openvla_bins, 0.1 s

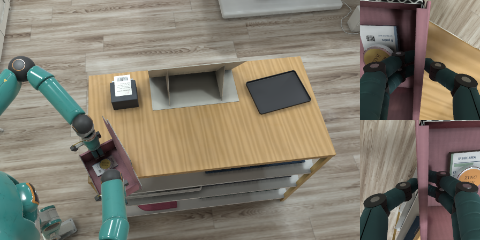R -235 301 1327, -3 44 90, -53 -77 35, 4, tips 0 -9 144, 12 12 146, -12 12 146. L -352 134 1417, 1 51 86, -52 -73 43, 4, tips 0 11 145, 12 -10 146, -12 -10 146. Base. Camera 2203, 1 -47 -88

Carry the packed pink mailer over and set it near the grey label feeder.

128 128 128 128 128 128 0 128 128 128 128 128 128 128 128 128 128 128 128 128 128 128 0 128 128 128 128 128 128 128 128 128 126 140 124
